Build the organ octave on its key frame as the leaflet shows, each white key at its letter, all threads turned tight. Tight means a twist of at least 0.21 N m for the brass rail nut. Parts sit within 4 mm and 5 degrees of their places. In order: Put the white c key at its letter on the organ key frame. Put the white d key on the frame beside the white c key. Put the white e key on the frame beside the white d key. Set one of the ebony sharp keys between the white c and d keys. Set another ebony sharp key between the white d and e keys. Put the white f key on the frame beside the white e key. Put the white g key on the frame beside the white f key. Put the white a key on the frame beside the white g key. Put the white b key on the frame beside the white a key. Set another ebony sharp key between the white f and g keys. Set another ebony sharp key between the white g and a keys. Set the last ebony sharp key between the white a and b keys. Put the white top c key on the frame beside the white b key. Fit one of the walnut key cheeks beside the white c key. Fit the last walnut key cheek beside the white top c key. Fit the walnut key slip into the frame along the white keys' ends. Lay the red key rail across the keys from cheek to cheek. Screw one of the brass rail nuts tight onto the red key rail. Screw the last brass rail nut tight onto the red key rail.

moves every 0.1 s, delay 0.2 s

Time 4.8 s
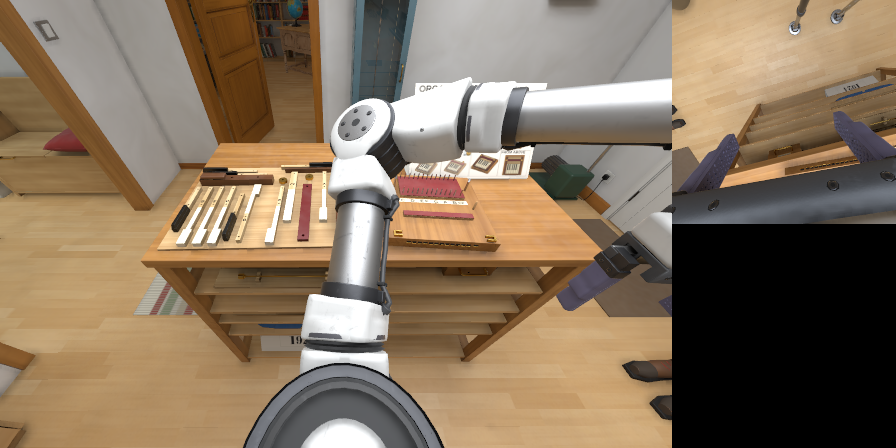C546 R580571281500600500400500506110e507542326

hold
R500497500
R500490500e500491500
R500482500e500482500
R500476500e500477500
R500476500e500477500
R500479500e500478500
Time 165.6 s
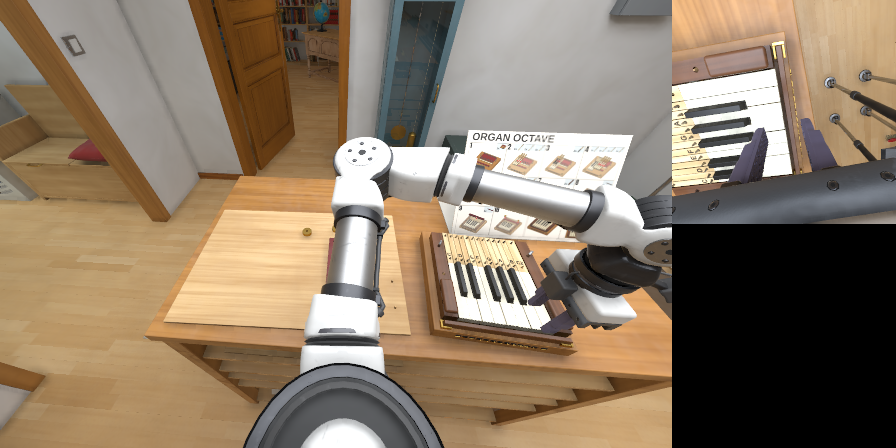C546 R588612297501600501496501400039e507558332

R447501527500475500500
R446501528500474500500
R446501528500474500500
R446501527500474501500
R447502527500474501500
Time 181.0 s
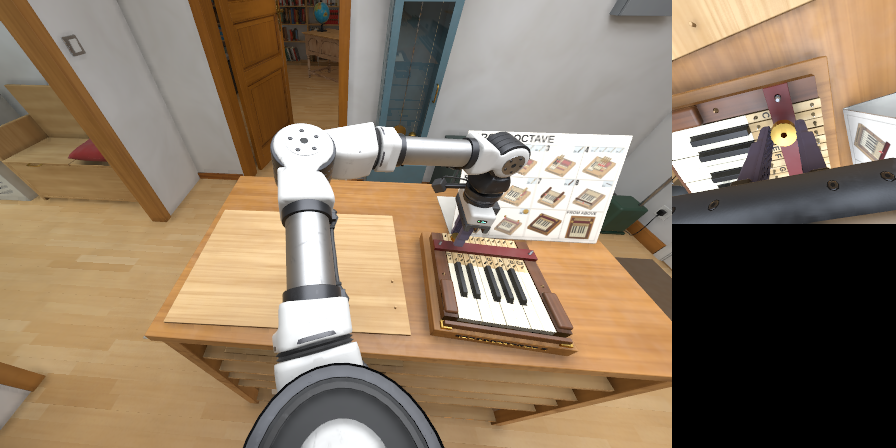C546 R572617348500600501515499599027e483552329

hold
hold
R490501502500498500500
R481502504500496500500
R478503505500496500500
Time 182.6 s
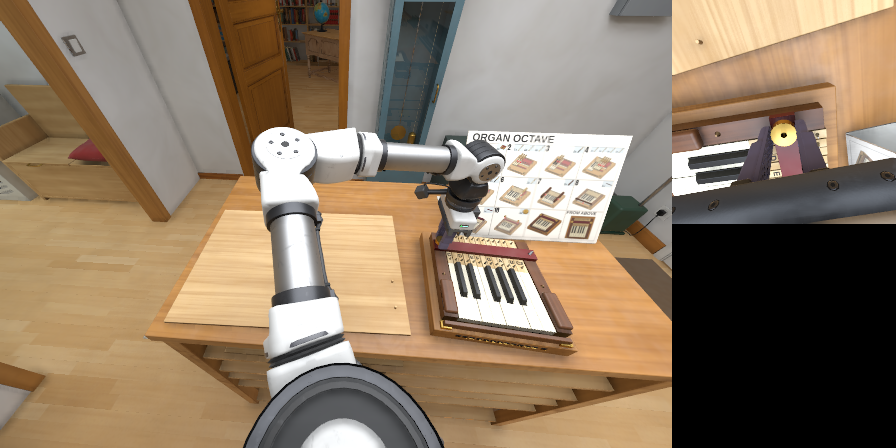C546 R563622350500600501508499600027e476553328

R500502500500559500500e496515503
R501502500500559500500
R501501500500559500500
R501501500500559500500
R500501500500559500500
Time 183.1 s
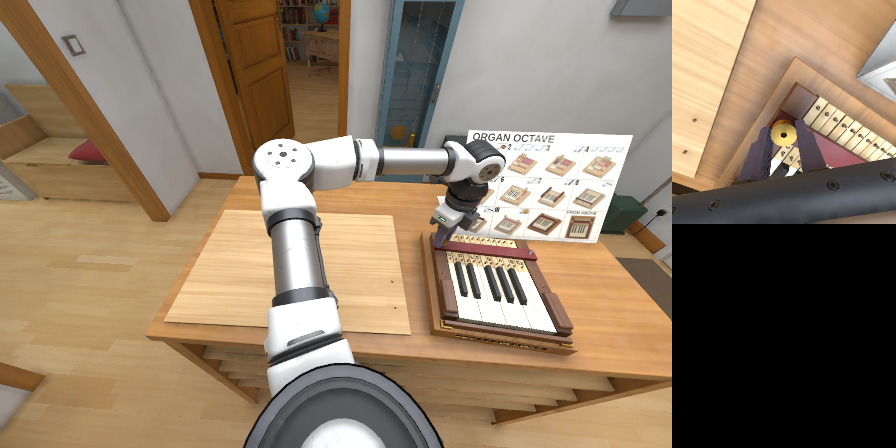C546 R563621350500600501585500553027e475558330

R500501500500558500500
R500501500500558500500
R500501500500558500500
R501501500500558500500
R501501500500558500500e500512502
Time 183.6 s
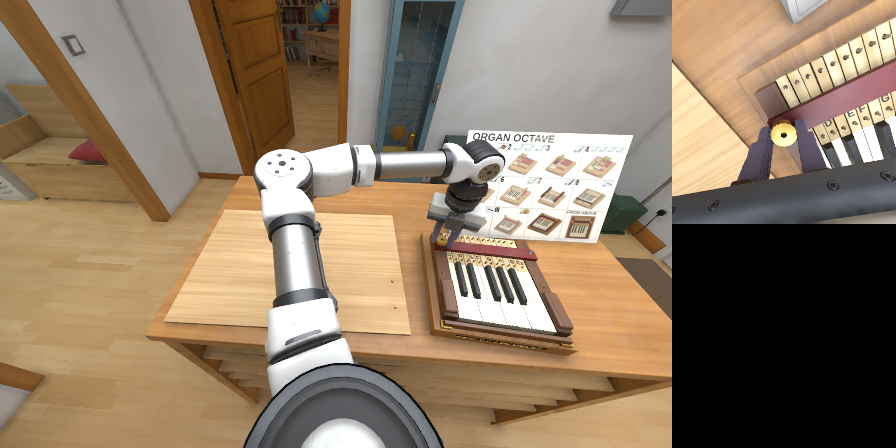C546 R563622350500600501588500453027e474563330

R500501500500559500500
R500500500500559500500
R500500500501558500500
R500500500501558500500
R501500500501558500500
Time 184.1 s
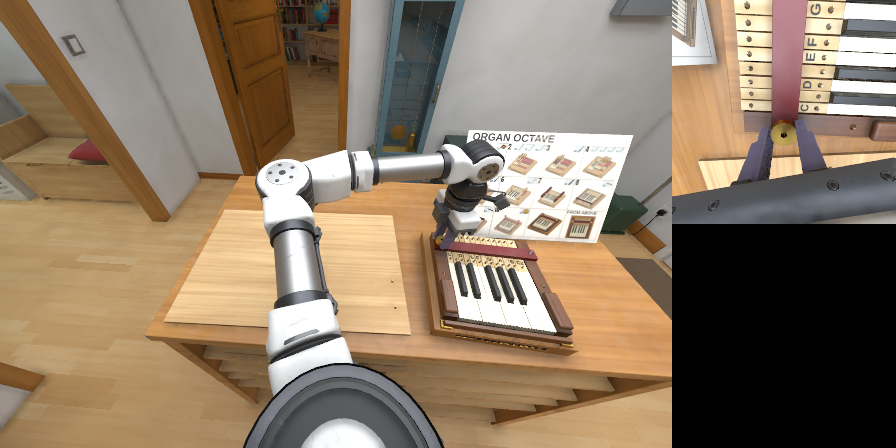C546 R563622350500600500503500400027e474568331

R501500500501558501500
R501500500501558500500
R500500500500558500500
R500500500500558500500
R500500500500558500500e501508501
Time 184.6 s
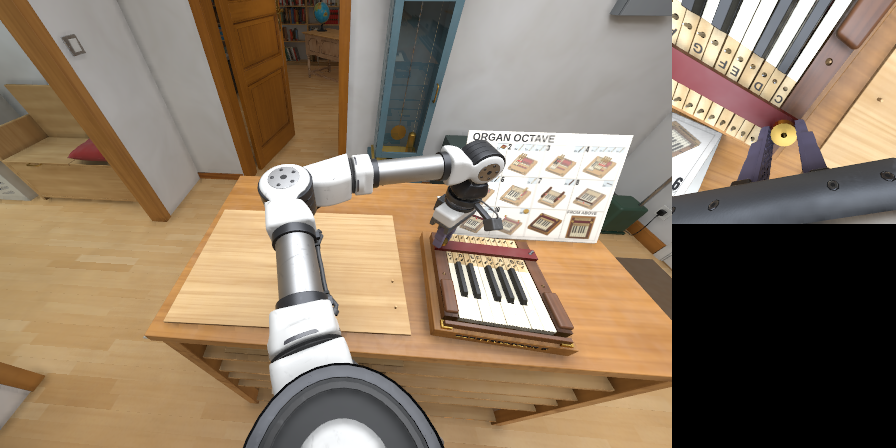C546 R563622350500600501415501447027e474570332

R501500500500558500500
R501500500500559500500
R501500500500559500500
R501499500501558500500
R501499500501554500500
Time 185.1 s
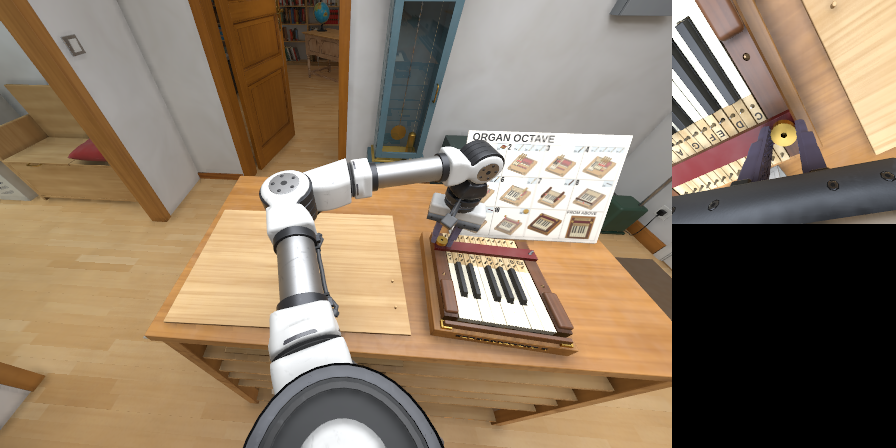C546 R563622350501600501412500547027e475574332

R501499500501535501500
hold
R500499500500502500500
hold
hold
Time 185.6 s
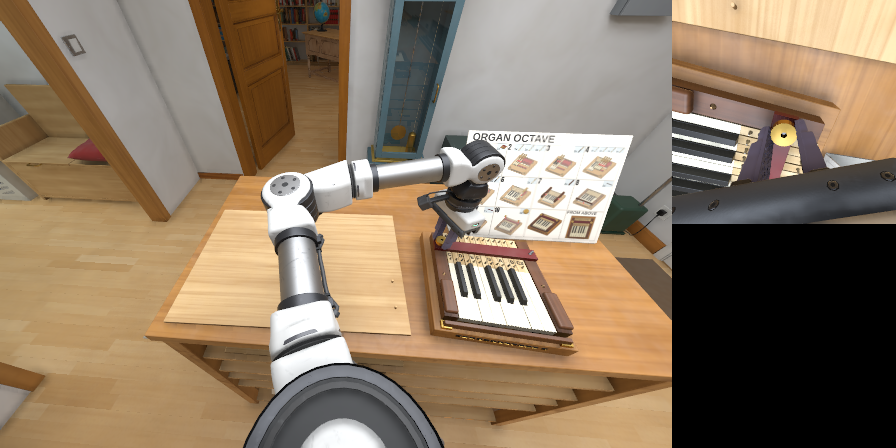C546 R563622350500600501465500594027e475574332

R501499500500500500510
R501499500501500500508
hold
hold
R500501500500496500500
R499501500500475500500
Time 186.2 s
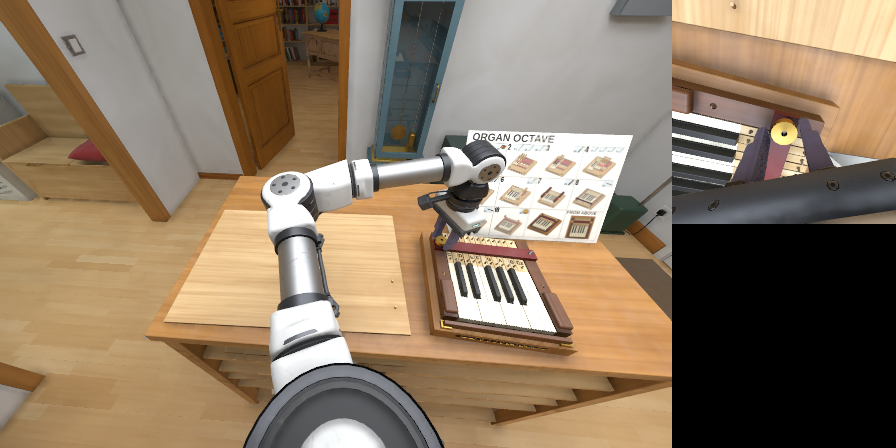C546 R563622350500600501465499594035e475574332

R499500500499453499500e500501500
R500500500500441499500
R500500500500439500500
R500500500500438500500
R500500500499438499500
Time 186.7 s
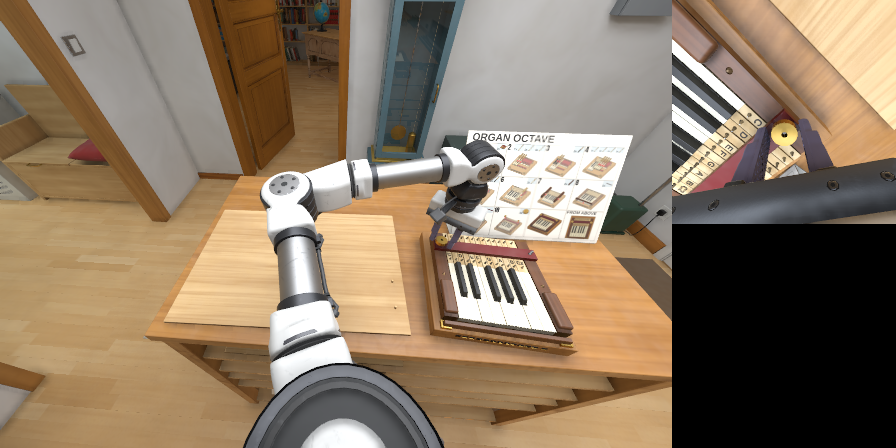C546 R563622350500600501415500552035e475574332

R500500500500438499500
R500500500500438500500
R500500500500439500500e501498500
R500500500500439499500
R500500500500438499500
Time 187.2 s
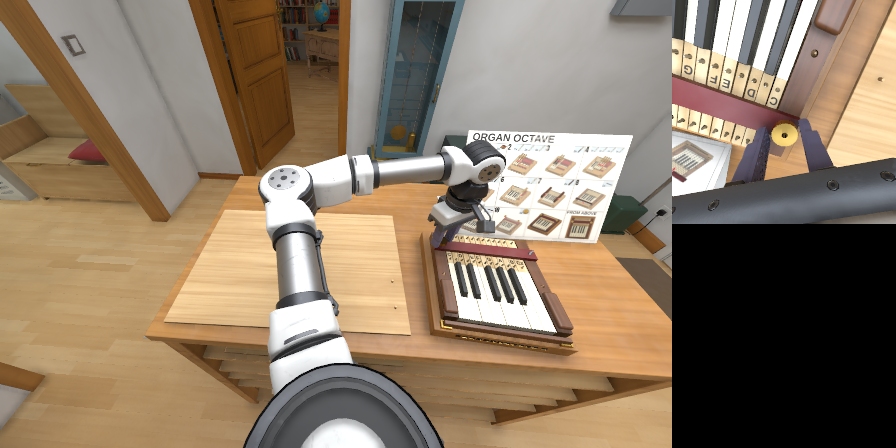C546 R563622350500600501415500447035e475571332

R500500500500438499500
R500500500500438500500
R500500500500439500500
R500500500500439499500
R500500500500438499500
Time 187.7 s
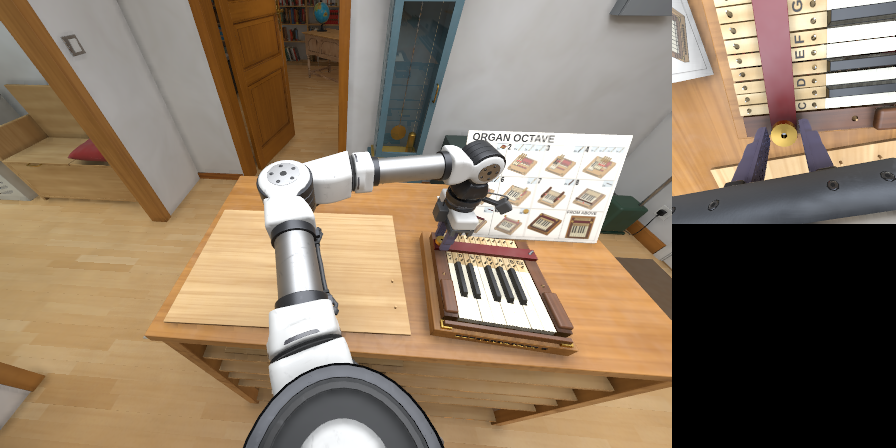C546 R563622350500600501510501400035e475568331

R500500500500438499500
R500500500500439500500
R499500500500439500500
R500500500500438499500e501494499
R500500500500438499500
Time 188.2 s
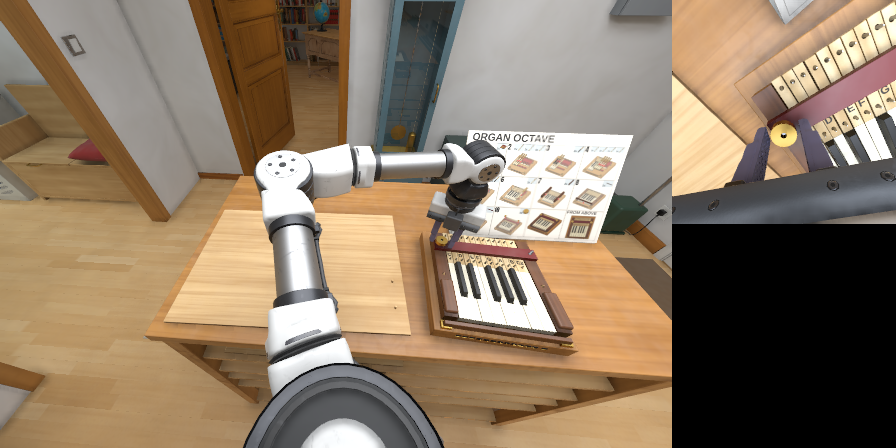C546 R563622350500600501593500464035e474563330

R500500500500438499500
R500500500500438500500
R500500499499439500500
R500499500499439500500
R500500500500442500465
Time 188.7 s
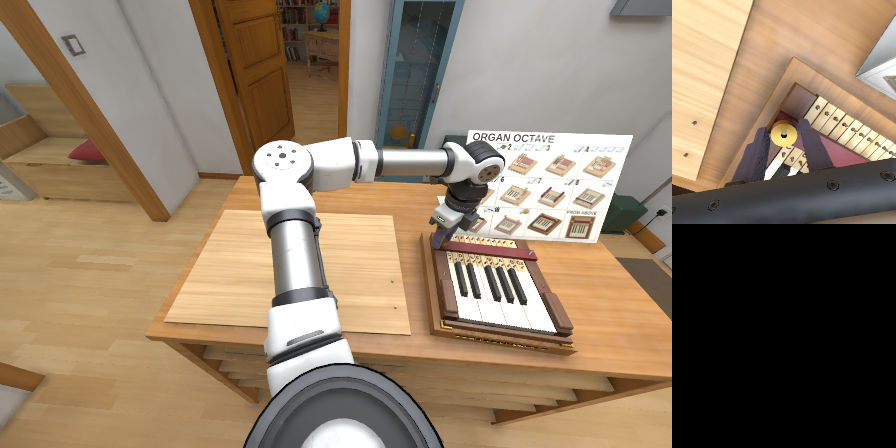C546 R563622350500600501581499559035e475558330

R500500500500463500500
R500500500500486500500
hold
hold
hold
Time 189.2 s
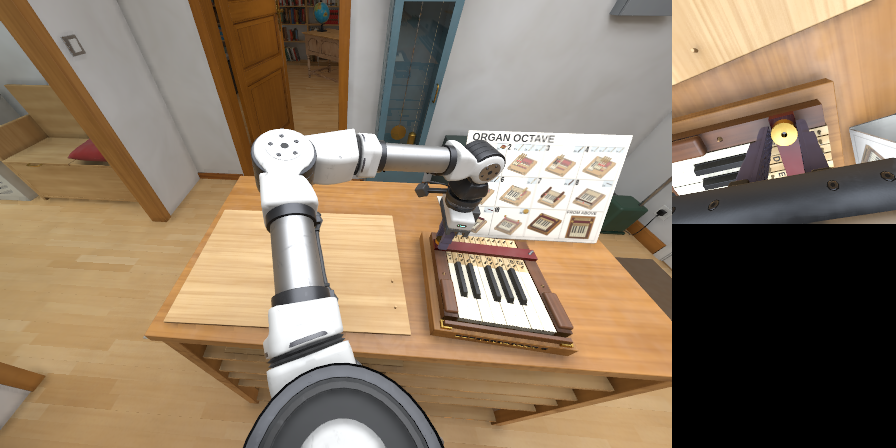C546 R563622350500600501517499599027e476553328

R500500500500504500500
R500500500500524500500
R500500500500547500500
R500500500500559500500
R500500500500561500500e496515503
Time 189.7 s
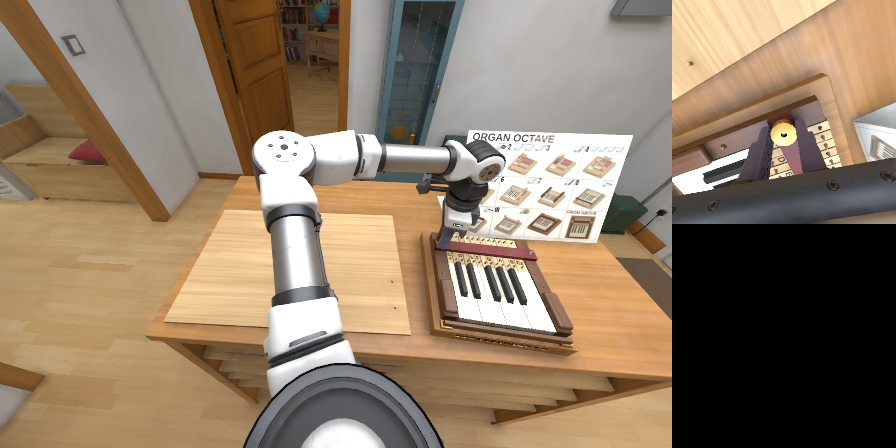C546 R563622350500600501539499592027e476554329

R500500500500562500500
R500500500500562500500
R500500501500562500500
R500500501500562500500
R500500501501562500500
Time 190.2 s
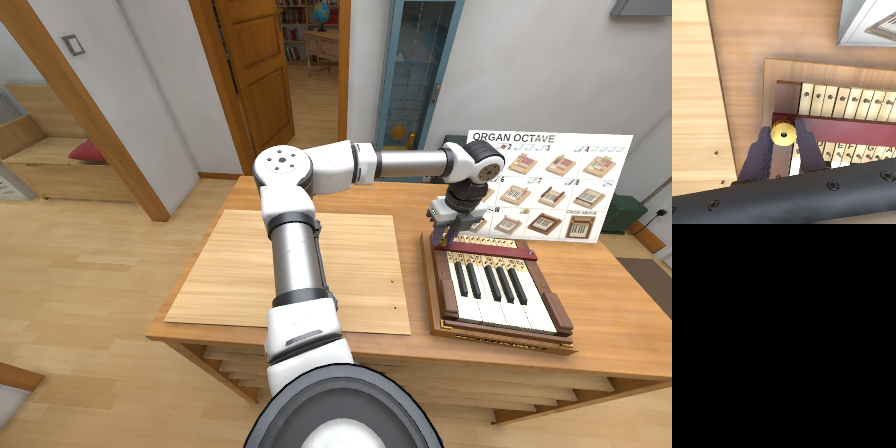C546 R563622350500600501600500507027e474561330

R500500501501561500500
R501500501501561500500
R501500500501562500500e501511502
R501500500501562500500
R501500500501562500500
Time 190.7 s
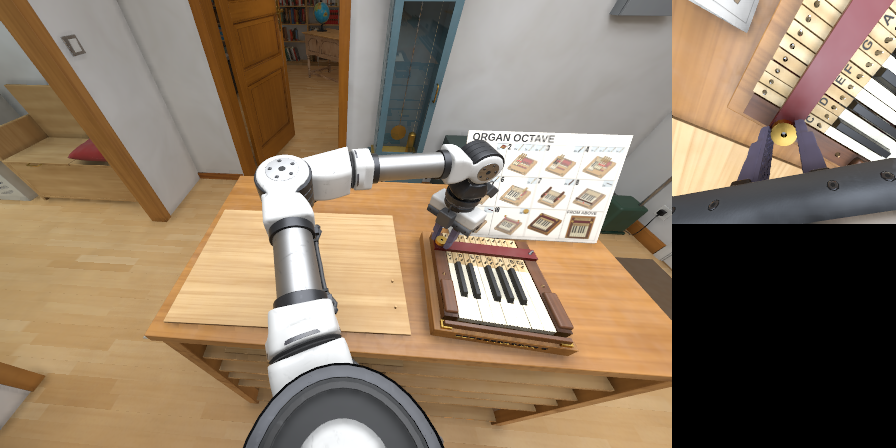C546 R563622350500600500551500414027e474565331

R501500500501562500500
R501500500501562500500
R501500500501562500500
R501500500501562500500
R501500500501561500500
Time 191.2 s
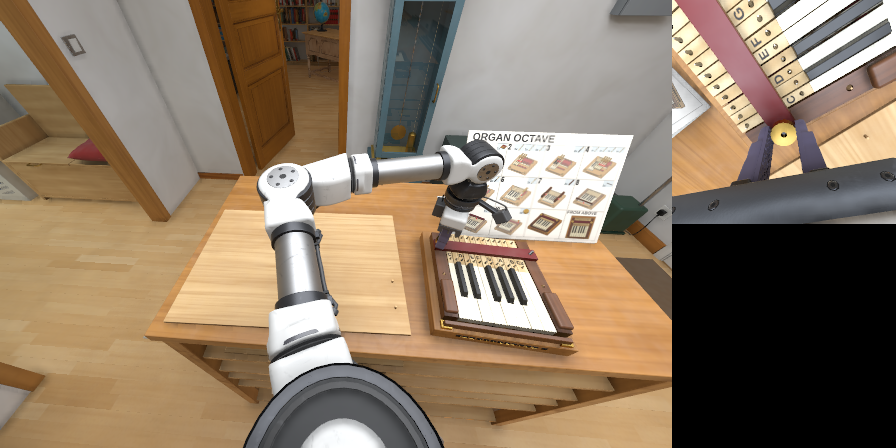C546 R563622350500600500446500416027e474569331

R501500500501561500500
R501500500500562500500e501508501
R501500500500562500500
R500500500500562500500
R500500500500562500500
